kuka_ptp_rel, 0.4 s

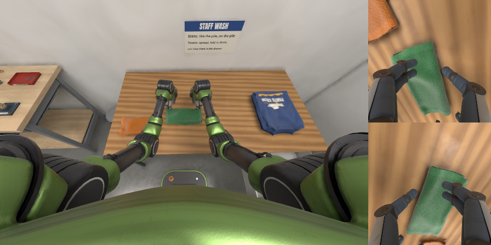R joints -13 24 78 6 -71 168, 635 -88 898, -13 -6 -99, -90 -41 14, 49, tips 0 -33 146, 12 32 147, -12 32 147. L joints -13 24 79 6 -71 168, 635 91 898, -13 6 -99, 90 -40 -15, 49, tips 0 34 145, 12 -33 147, -12 -33 147. Torso joints 678. Base. Head 0 63. Camera 99 0 1663, 45 0 -89, 0 -100 0

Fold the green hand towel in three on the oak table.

R: PTP_REL {A1 -0.08, A2 -0.56, A3 -0.99, A4 -0.12, A5 1.55, A6 0.17}
R: GRIP(49.1)
L: PTP_REL {A1 0.13, A2 -0.46, A3 -1.14, A4 0.14, A5 1.57, A6 -0.32}
L: GRIP(49.7)
